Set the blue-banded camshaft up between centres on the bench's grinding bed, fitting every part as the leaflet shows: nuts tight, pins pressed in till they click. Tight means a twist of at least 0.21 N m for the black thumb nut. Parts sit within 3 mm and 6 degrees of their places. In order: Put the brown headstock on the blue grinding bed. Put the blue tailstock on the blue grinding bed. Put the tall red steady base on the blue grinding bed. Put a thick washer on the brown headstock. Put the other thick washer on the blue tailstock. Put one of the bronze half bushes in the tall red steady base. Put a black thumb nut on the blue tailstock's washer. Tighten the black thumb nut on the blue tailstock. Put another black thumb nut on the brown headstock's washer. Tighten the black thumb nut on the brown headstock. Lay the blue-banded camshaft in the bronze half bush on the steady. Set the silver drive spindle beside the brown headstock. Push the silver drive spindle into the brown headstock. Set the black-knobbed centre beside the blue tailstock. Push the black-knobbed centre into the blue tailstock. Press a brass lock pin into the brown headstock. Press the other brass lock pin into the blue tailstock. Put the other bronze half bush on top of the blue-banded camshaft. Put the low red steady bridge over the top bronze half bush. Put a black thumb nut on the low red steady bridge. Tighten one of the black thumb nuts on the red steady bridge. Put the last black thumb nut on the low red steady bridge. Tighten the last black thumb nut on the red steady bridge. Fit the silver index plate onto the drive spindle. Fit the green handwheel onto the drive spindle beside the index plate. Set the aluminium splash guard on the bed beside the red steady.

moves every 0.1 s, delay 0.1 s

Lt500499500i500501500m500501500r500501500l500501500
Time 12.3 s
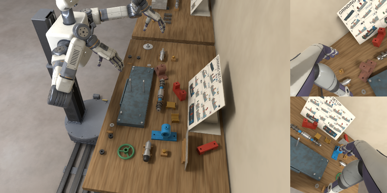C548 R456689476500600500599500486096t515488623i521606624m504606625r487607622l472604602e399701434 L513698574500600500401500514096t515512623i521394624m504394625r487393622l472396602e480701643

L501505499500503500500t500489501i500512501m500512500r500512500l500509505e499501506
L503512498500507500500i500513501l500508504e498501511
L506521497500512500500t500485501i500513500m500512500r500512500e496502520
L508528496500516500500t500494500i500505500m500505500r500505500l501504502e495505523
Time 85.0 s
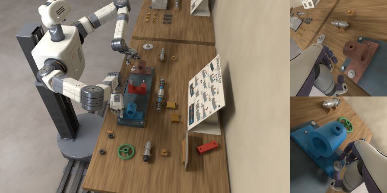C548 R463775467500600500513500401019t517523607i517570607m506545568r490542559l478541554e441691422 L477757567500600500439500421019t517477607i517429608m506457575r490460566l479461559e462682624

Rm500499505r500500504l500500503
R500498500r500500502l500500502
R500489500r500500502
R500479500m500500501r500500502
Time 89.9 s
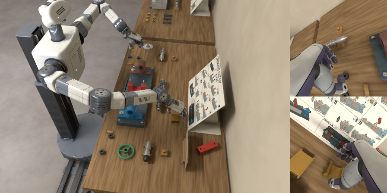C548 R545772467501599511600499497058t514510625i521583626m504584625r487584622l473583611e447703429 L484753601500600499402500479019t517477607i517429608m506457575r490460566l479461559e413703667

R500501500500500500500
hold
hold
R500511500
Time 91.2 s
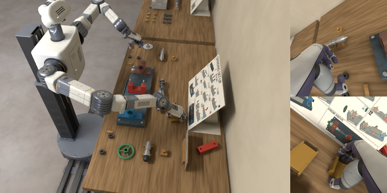C548 R545782467501599511600499497058t514510625i521583626m504583625r487584622l473583611e448708431 L483753601500600499402500479019t517477607i517429608m506457575r490460566l479461559e413702667

Rt502522501i502492502r498489501
Rt505533495i502483498r499484497
Rt505536489i501483496r500484496
Rt504536488i501482497r500484496
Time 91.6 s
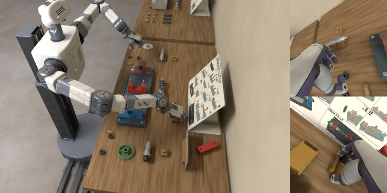C548 R545782467501599511600499498043t517522626i523576627m504584625r486574622l473583611e448708431 L483753601500600499402500479019t517477607i517429608m506457575r490460566l479461559e413702667

Rt501534489i500482497r500484495
Rt498533489m500501500r500484495
Rt497533489m500502500
Rl501504498
Rt496532490i499480497l501504498
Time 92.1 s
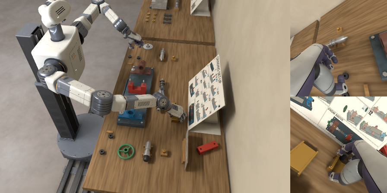C548 R545782467501599511600499498042t520523626i524577627m504584625r483571621l471582611e448708431 L484753601500600499402500479019t517477607i517429608m506457575r490460566l479461559e413702667

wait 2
R499489501500501500500l502501500
R497477502500502500500
R491465508500508500500
R482463515500514500500
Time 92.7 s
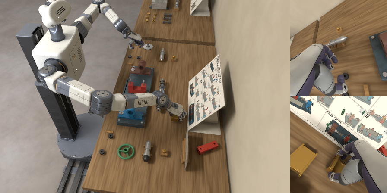C548 R544776468501599511600500494043t520523626i524577627m504585625r483571621l471582611e447703429 L484753601500600499402499479019t517477607i517429608m506457575r490460566l479461559e413702667

R475466521500519500500
R474471522500520500500
R474474522500520500500
R475475522500520500500
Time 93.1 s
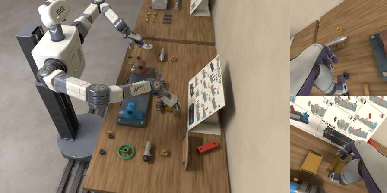C548 R534764476504599511595499468043t520523626i524576627m504585625r483570621l471582611e446692429 L484753601500600499402500479019t517477607i517429608m506457575r490460566l479461559e413702667

R474474522500520501500
R473473523500520501500
R473473523500520501500e504477519
R474474524500520500500
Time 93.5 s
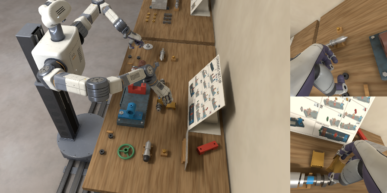C548 R524754485507599510583500444043t520523626i524576627m504585625r483570621l471582611e447684434 L484753601500600499402500479019t517477607i517429608m506457575r490460566l479461559e413702667

R474475523500520501500
R474475522500520501500
R474474523500521501500
R474474523499521501500
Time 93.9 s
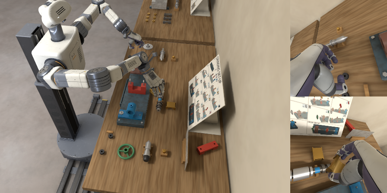C548 R514745493509599508565500424043t520523626i524576627m504585625r483570621l471582611e448677442 L484753601500600499402500479019t517477607i517429608m506457575r490460566l479461559e413703667

R474475523500520501500
R474476523500520501500
R475479522500519501500
R475482522500519501500
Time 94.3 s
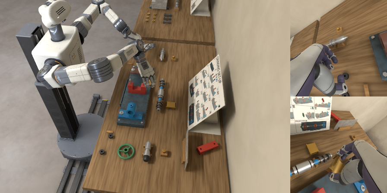C548 R504736502511599505542500409043t520523626i524576627m504585625r483570621l471582611e449672452 L484753601500600499402500479019t517477607i517429608m506457575r490460566l479461559e413703667

R476488521500519501500
R477493520500518501500e500488528
R478501519500517501500e499487529
R479509518500516500500e501493527
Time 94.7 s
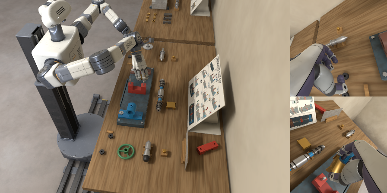C548 R496733509511599502519500402043t520523626i524576627m504585625r483570621l471582611e450667462 L484753601500600499402500479019t517477607i517429608m506457575r490460566l479461559e413703667

R481522516500514500500
R486531512500511501500
R491537507500507501500
R495537504500504500500e511525505
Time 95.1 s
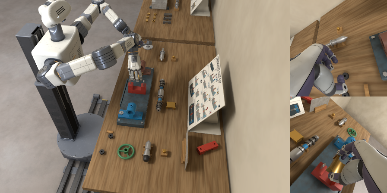C548 R490744514511599500503500400043t520523626i524576627m504585625r483570621l471582611e453672469 L484753601500600499402500479019t517477607i517429608m506457575r490460566l479461559e413702667

R497531502
R499524501
R500514500
hold
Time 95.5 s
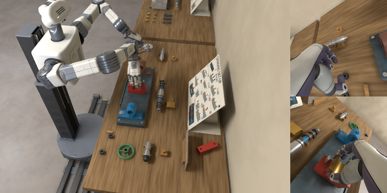C548 R489755515512599500502500400043t520523626i524576627m504585625r483570621l471582611e455679470 L484753601500600499402500479019t517477607i517429608m506457575r490460566l479461559e413702667

hold
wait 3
R500498500
hold
hold
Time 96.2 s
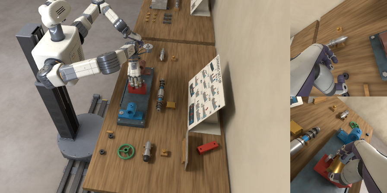C548 R489755515512599500502500400043t520523626i524576627m504585625r483570621l471582611e455679469 L484753601500600499402500479019t517477607i517429608m506457575r490460566l479461559e413702667

hold
R499499500501501500500
R499499499502501498500
R498499497504501495500
R498499496506500493500
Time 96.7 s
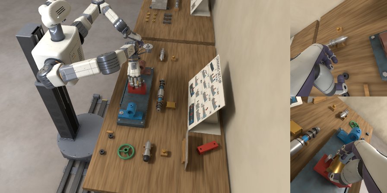C548 R489755515513599502501502400043t520523626i524576627m504585625r483570621l471582611e455679468 L484753601500600499402500479019t517477607i517429608m506457575r490460566l479461559e413702667

R498499496507500494500
R498500497
R499501499
R498501501500500500500
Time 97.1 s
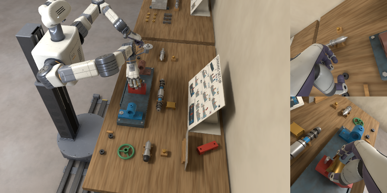C548 R489755514520598509501509400043t520523626i524576627m504585625r483570621l471582611e454678463 L484753601500600499402500479019t517477607i517429608m506457575r490460566l479461559e413702667

R496500501
R497500500500500502500
R499500500501500504500
R500501500501500506500
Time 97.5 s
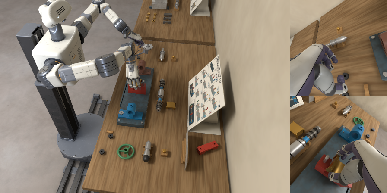C548 R488755514519598509501509400043t520523626i524576627m504585625r483570621l471582611e455678463 L484753601500600499402500479019t517477607i517429608m506457575r490460566l479461559e413702667

R500501500501500506500
R501501502
R501500504
R501500504497500501500
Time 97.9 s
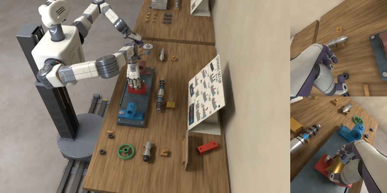C548 R488756514513599510500510400043t520523626i524576627m504585625r483570621l471582611e455680464 L484753601500600499402500479019t517477607i517429608m506457575r490460566l479461559e413702667

R501499503494500501500
R500500503492500501500
R500500503493500501500e503507513
R500501501
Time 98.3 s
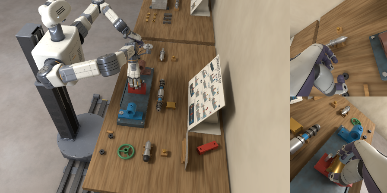C548 R489756515512599502500502400043t520523626i524576627m504585625r483570621l471582611e456681469 L484753601500600499402500479019t517477607i517429608m506457575r490460566l479461559e413702667

R500502499498500500500
hold
hold
hold
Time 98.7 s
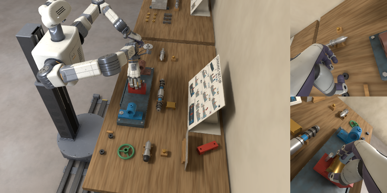C548 R489757515512599499500499400043t520522626i524576627m504585625r483570621l471582611e456682469 L484753601500600499402500479019t517477607i517429608m506457575r490460566l479461559e413703667

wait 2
R500501499
R500503499
R500505499
R500505499
